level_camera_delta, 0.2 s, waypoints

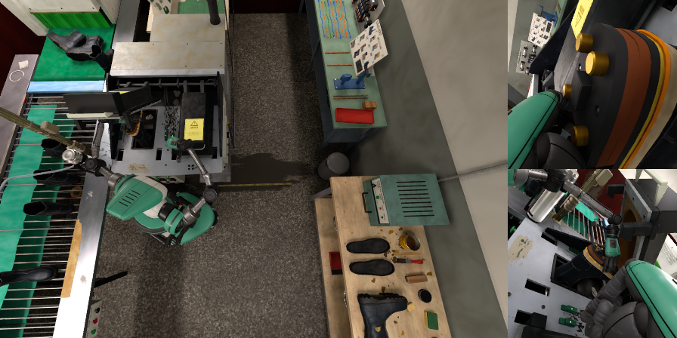R -517 1254 502, -18 97 18, -94 -23 25, 0, tips 21 44 80, 18 47 124, 6 44 74, -10 40 66, -22 39 59. L -960 1468 822, 1 87 49, -100 5 -8, 84, tips 15 4 124, 21 -94 126, 5 -95 125, -13 -91 122, -27 -92 108. Base. Camera 2448, 1 96 27, 100 -1 0

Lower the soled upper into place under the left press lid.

R501500499t501500500i500501501m500500500r500500500l500500501 L501497499503500501485t503441491i499524501m499520498r501507500l500500500 B500500500
